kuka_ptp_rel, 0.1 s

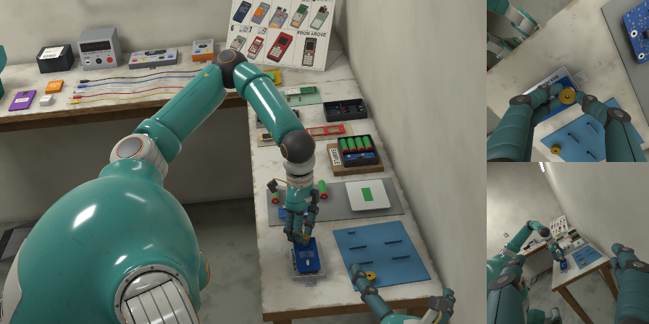R joints 36 60 43 101 -47 85 -106, 442 -342 282, 31 95 -7, 85 -31 -42, 126, tips 0 -75 146, 12 74 147, -12 74 147. L joints 133 66 -99 123 -77 72 122, 423 120 50, -1 -1 -100, 75 66 -1, 17, tips 0 18 145, 12 -15 147, -12 -16 147. Torso joints 357. Base. Camera 100 -1040 995, 15 84 -52, 97 -24 -11

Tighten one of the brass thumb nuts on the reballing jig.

L: PTP_REL {A1 -0.91, A2 0.09, A3 1.24, A4 0.35, A5 -0.83, A6 0.69, A7 -11.37}
L: GRIP(1.6)
